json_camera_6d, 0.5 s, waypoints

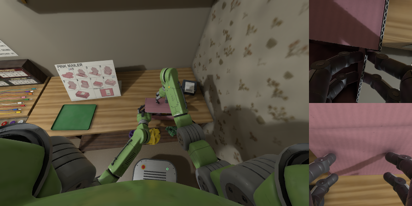R 76 -18 778, 0 48 88, -100 -4 3, 74, tips 19 -45 147, 18 46 146, -18 46 147, -18 -46 147. L -65 35 793, 1 -58 82, -99 10 9, 1, tips 18 15 144, 18 -2 140, -18 -9 142, -18 5 142. Base. Camera 786, 0 -54 -84
{"right": {"position": [0.076, -0.018, 0.778], "rotation": [-0.048, 0.876, -0.480, -0.999, -0.041, 0.025], "gripper": 0.074, "thumb": [0.019, -0.045, 0.147], "index": [0.018, 0.046, 0.146], "middle": [-0.018, 0.046, 0.147], "ring": [-0.018, -0.046, 0.147]}, "left": {"position": [-0.065, 0.035, 0.793], "rotation": [0.135, 0.810, 0.571, -0.991, 0.102, 0.089], "gripper": 0.001, "thumb": [0.018, 0.015, 0.144], "index": [0.018, -0.002, 0.140], "middle": [-0.018, -0.009, 0.142], "ring": [-0.018, 0.005, 0.142]}, "base": [0.000, 0.000, 0.000]}

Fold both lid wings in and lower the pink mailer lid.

{"right": {"position": [0.076, -0.017, 0.778], "rotation": [-0.050, 0.877, -0.478, -0.999, -0.044, 0.023], "gripper": 0.076, "thumb": [0.018, -0.046, 0.147], "index": [0.018, 0.046, 0.146], "middle": [-0.018, 0.047, 0.147], "ring": [-0.018, -0.046, 0.147]}, "left": {"position": [-0.090, 0.065, 0.748], "rotation": [0.142, 0.844, 0.517, -0.990, 0.119, 0.078], "gripper": 0.012, "thumb": [0.018, 0.018, 0.146], "index": [0.018, -0.011, 0.145], "middle": [-0.018, -0.014, 0.145], "ring": [-0.018, 0.010, 0.144]}, "base": [0.000, 0.000, 0.000]}
